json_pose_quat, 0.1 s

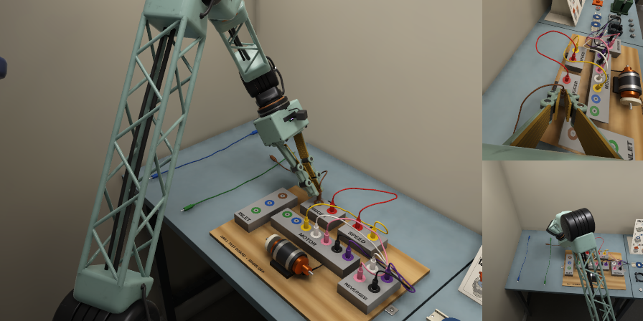R 195 -681 90, -53 -11 -84, -17 99 -3, 11. Camera -551 133 897, 67 -51 -55, -62 -78 -4
{"arm": {"position": [0.195, -0.681, 0.090], "rotation": [0.282, 0.076, -0.956, 0.037], "gripper": 0.011}}

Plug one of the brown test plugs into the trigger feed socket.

{"arm": {"position": [0.195, -0.681, 0.086], "rotation": [0.280, 0.076, -0.956, 0.038], "gripper": 0.000}}
